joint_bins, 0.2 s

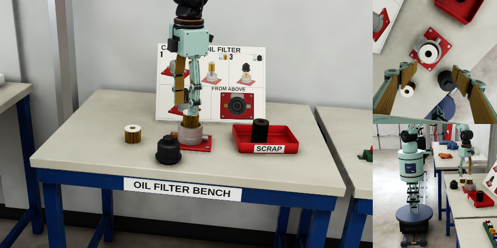R joints -43 44 102 0 33 -168, 606 539 159, 1 0 -100, 52 -86 0, 96. Torso joints 222. Base. Camera 720 -692 618, -8 91 -40, 99 11 4

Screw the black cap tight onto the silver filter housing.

134 121 149 129 113 127 139 128 128 128 128
